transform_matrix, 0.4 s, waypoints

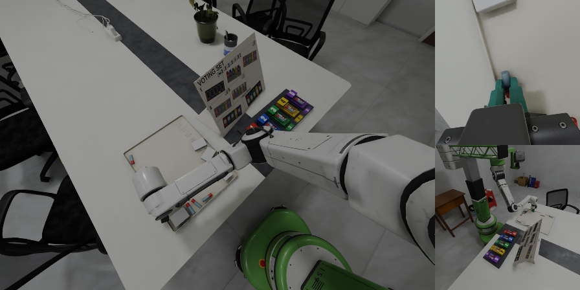R 673 301 23, 0 24 -97, -2 -97 -24, 12. Base. Head -42 65. Camera 487 155 658, 31 -28 -91, -67 -74 0
matrix: 1.000 -0.022 0.004 0.673 -0.022 -0.970 0.242 0.301 -0.001 -0.242 -0.970 0.023; gripper: 0.012
base: 0.000 0.000 0.000
head: -0.733 1.136

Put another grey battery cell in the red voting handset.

matrix: 1.000 -0.022 0.004 0.668 -0.022 -0.970 0.242 0.268 -0.002 -0.242 -0.970 0.084; gripper: 0.001
head: -0.733 1.134
